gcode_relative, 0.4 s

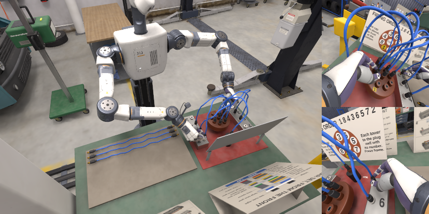R 609 115 97, 17 76 -63, 98 -21 1, 3, tips 15 34 124, 16 59 126, 6 45 63, -10 43 56, -22 42 50. L 528 312 132, 33 -80 -49, -93 -38 -1, 3, tips 15 -34 125, 15 -59 126, 7 -45 63, -10 -43 56, -22 -42 51. Base. Camera 1010 -290 902, -63 26 -73, 41 91 -4

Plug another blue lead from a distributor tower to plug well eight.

T1 G91 G1 X-1.8 Y1.1 Z-14.6 A-0.3 B-0.5 C0.0 S0.0
T1 M100 (thumb) 1.8 9.1 -4.1
T1 M100 (index) 2.3 -8.6 -4.9
T2 G91 G1 X-2.0 Y-0.7 Z-14.4 A-1.1 B0.2 C0.0 S0.0
T2 M100 (thumb) 1.0 -8.9 -3.9
T2 M100 (index) 2.0 8.9 -4.1
